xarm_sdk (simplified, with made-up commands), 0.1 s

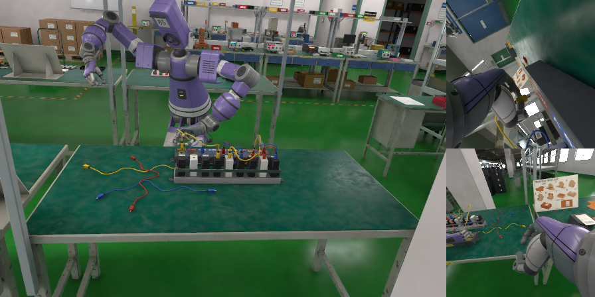R 406 -291 267, -5 63 -77, 100 3 -3, 9, tips 17 30 107, 18 64 108, 6 44 74, -10 40 66. L 569 187 83, 98 9 -19, -8 100 1, 2, tips 18 -34 106, 19 -57 108, 7 -45 63, -10 -43 56. Base. Camera 1883 639 692, -90 -18 -40, -22 97 7
right.set_servo_cartesian([406.0, -290.6, 267.1, -177.7, -39.2, 90.4])
right.set_gripper_position(79)
right.move_thumb(17.3, 29.9, 106.7)
right.move_index(18.0, 64.2, 108.0)
right.move_middle(6.4, 43.5, 74.2)
right.move_ring(-10.0, 40.4, 65.9)
left.set_servo_cartesian([568.9, 186.5, 83.2, 176.0, 78.8, -179.1])
left.set_gripper_position(16)
left.move_thumb(17.9, -34.2, 106.0)
left.move_index(19.0, -57.1, 108.0)
left.move_middle(6.7, -45.0, 63.1)
left.move_ring(-10.0, -43.2, 55.5)
base.move(0.0, 0.0, 0.0)

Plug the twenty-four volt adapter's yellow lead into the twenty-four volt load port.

right.set_servo_cartesian([406.2, -290.6, 267.1, -177.7, -39.2, 90.4])
right.move_thumb(17.8, 29.7, 106.8)
right.move_index(18.0, 63.9, 107.7)
right.move_middle(6.4, 43.2, 73.5)
right.move_ring(-10.1, 40.4, 65.8)
left.set_servo_cartesian([568.8, 185.0, 73.9, 180.1, 78.8, -175.4])
left.set_gripper_position(5)
left.move_thumb(18.7, -42.2, 101.9)
left.move_index(20.3, -47.8, 102.5)
left.move_middle(6.7, -45.1, 63.1)
left.move_ring(-10.0, -42.8, 55.9)
base.move(0.2, 0.1, 0.0)
